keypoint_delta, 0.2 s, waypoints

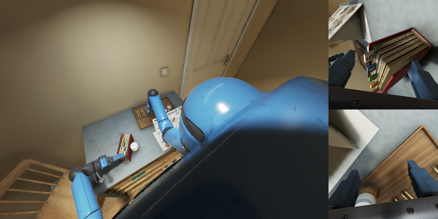R -90 747 547, -5 99 -13, -99 -3 14, 82. L -308 779 224, 65 55 52, -64 77 -2, 94. Base. Head -50 50. Camera 902, 0 77 64, 100 0 0

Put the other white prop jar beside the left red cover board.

R518499527510499512508502479 L500500500 B500500500
